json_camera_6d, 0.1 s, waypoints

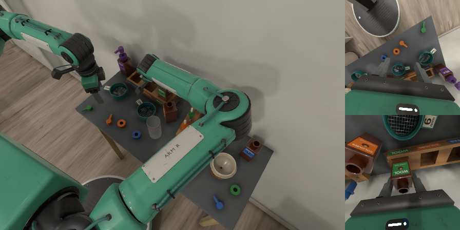R -34 -129 914, 23 21 95, -80 -52 31, 52. L -280 -86 761, 0 51 86, -24 -84 49, 70. Base. Camera 1617, 0 -51 -86
{"right": {"position": [-0.034, -0.129, 0.914], "rotation": [-0.560, 0.827, -0.047, -0.795, -0.521, 0.311], "gripper": 0.052}, "left": {"position": [-0.280, -0.086, 0.761], "rotation": [-0.970, 0.207, -0.126, -0.242, -0.836, 0.493], "gripper": 0.070}, "base": [0.000, 0.000, 0.000]}

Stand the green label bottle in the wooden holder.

{"right": {"position": [-0.035, -0.122, 0.925], "rotation": [-0.572, 0.819, -0.041, -0.786, -0.534, 0.312], "gripper": 0.049}, "left": {"position": [-0.279, -0.086, 0.761], "rotation": [-0.970, 0.207, -0.126, -0.242, -0.836, 0.492], "gripper": 0.070}, "base": [0.000, 0.000, 0.000]}
